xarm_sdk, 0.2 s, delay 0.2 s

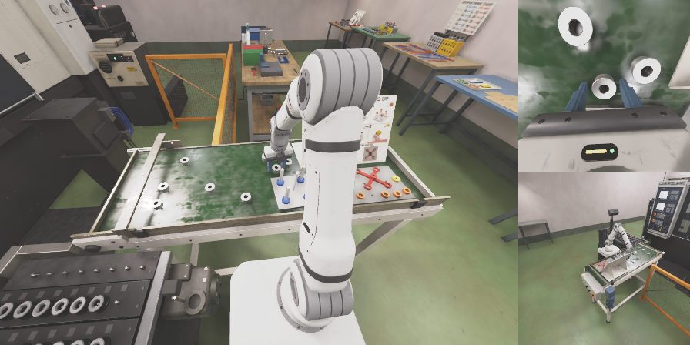R 537 8 21, -1 0 -100, 15 -99 0, 54. Base. Head -6 48. Camera 2 142 597, 66 -7 -74, -10 -100 0
arm.set_servo_cartesian([536.6, 7.6, 20.7, -179.9, 0.3, 8.4])
arm.set_gripper_position(419)
base.move(0.0, 0.0, 0.0)
head.move(-5.7, 48.1)

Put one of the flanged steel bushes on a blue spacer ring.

arm.set_servo_cartesian([536.9, 7.7, 21.0, -179.9, 0.2, 8.4])
arm.set_gripper_position(2)
